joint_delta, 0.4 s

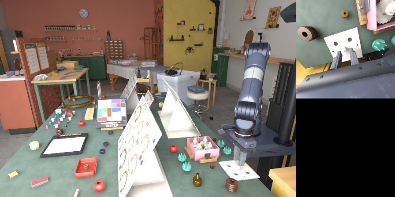R joints -55 34 87 0 60 51, 322 370 47, 0 0 -100, 7 -100 0, 26. Torso joints 411. Base. Camera 736 997 547, -6 -95 -31, -100 7 -3

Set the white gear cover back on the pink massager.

R498525506500469501500
